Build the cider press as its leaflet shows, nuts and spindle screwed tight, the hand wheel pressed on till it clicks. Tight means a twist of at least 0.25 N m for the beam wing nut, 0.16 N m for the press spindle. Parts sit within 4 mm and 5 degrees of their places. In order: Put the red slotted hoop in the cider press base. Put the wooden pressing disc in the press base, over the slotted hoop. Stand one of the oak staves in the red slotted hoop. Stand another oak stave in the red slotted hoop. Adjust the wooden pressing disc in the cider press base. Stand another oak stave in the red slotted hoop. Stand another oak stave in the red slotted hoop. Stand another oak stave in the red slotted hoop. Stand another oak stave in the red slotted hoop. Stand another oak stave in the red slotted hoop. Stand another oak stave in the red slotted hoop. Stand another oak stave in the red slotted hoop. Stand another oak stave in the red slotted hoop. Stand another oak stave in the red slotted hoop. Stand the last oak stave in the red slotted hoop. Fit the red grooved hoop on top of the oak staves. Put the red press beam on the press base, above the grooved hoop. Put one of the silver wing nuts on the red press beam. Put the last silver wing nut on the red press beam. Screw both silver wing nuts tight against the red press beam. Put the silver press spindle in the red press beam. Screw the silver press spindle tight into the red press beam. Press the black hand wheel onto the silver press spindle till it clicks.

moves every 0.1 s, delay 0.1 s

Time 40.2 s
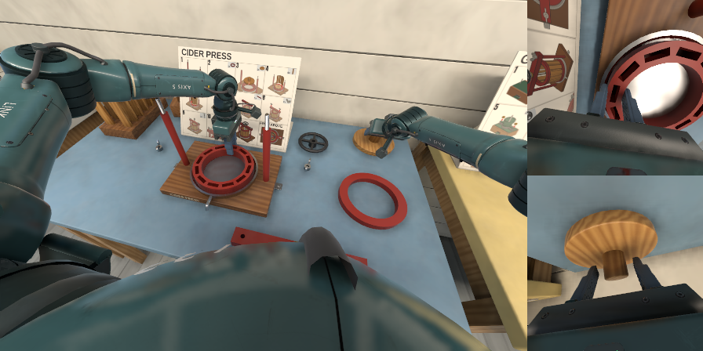C551 R603620395517572567403500524062e600555287 L473617371498600497476497403026e422538325 E514551

hold
R500500500500500500460
R500500500500500500460
R500500500500500500460
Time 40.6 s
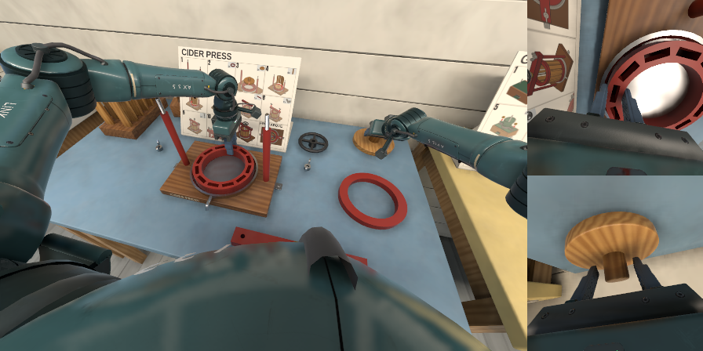C551 R603620395517572567403500524058e600555287 L473617371498600497476497403026e422538325 E514551

R500500500500500500460
R500500500500500500460
hold
hold
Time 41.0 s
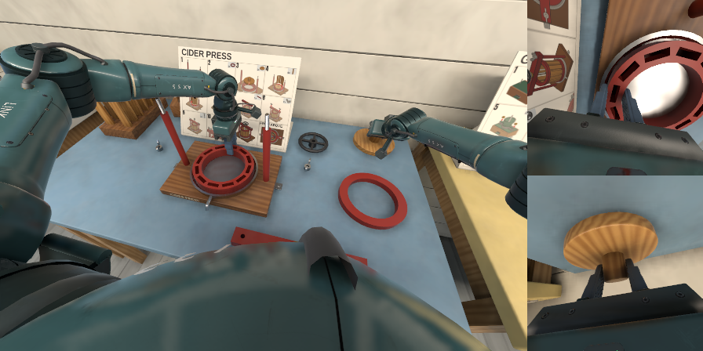C551 R603620395517572567403500524037e600556287 L473617371498600497476497403026e422538325 E514551

hold
R500483500 L500500499500500500517
R500465500
R500447500
R499439500 L500498499
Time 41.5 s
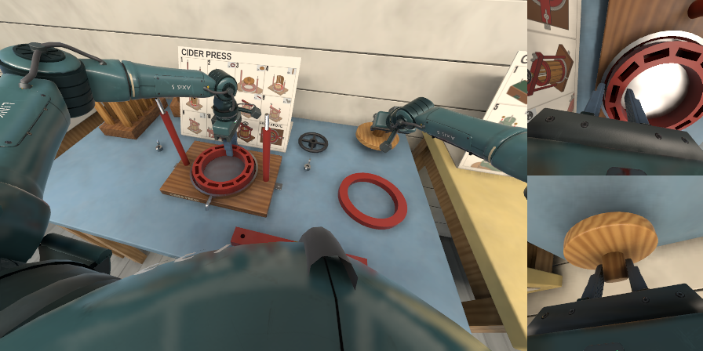C551 R603611395517572567403500524037e602551286 L474617371499600498476498403041e421538325 E514551

R499434500 L500485499e499490499
R499434500 L500470500e496483497
R499434500501500501500 L499456500e494480496
R499435500 L500446500e495476495
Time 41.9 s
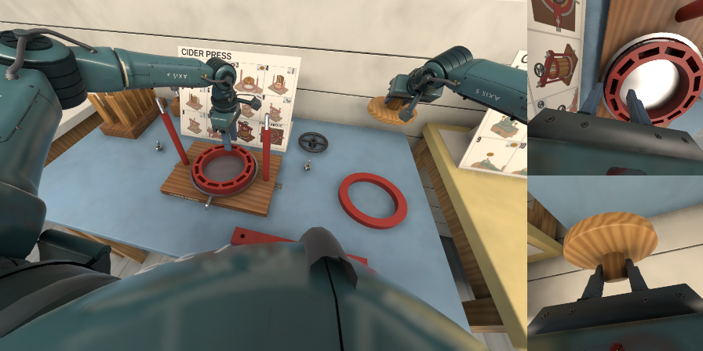C551 R603583395517572567403500524037e606538284 L473608371498600498476497403043e421534324 E514551

R496436500500499500500 L500441500501500500500e495475494
R490438501 L500441500e497474493
R475444501500497500500 L500442500500500499500
R460454502500496501500 L500442500500500499500
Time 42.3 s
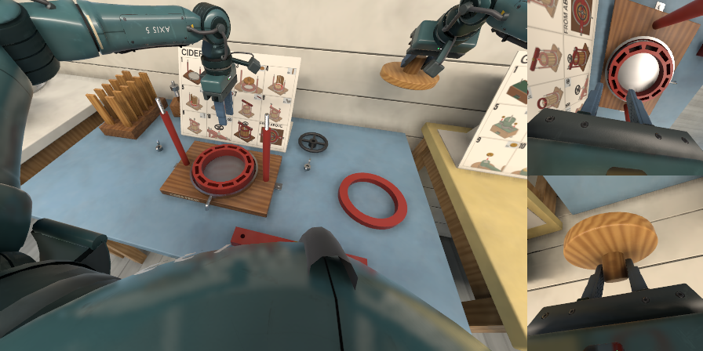C551 R600556395516572567403500523037e604526284 L473583371499600499476499403043e419524322 E514551

R448470503499495500500 L500442500
R440485504499494500500 L500445500501500500500
R436495503500493500500 L500457500
R435499501500493500500 L500470500
